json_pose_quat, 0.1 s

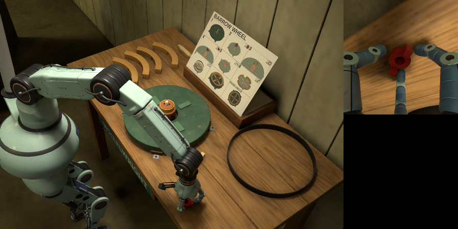R 293 -553 16, 1 0 -100, 85 53 1, 53, tips 0 -35 146, 30 17 146, -30 17 146. Base. Camera -123 -1095 1207, 37 58 -73, 84 -54 0
{"arm": {"position": [0.293, -0.553, 0.016], "rotation": [0.003, 0.482, 0.876, 0.002], "gripper": 0.053, "thumb": [0.000, -0.035, 0.146], "index": [0.030, 0.017, 0.146], "middle": [-0.030, 0.017, 0.146]}, "base": [0.000, 0.000, 0.000]}

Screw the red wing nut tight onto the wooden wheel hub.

{"arm": {"gripper": 0.045, "thumb": [0.000, -0.031, 0.147], "index": [0.026, 0.015, 0.147], "middle": [-0.026, 0.014, 0.147]}}
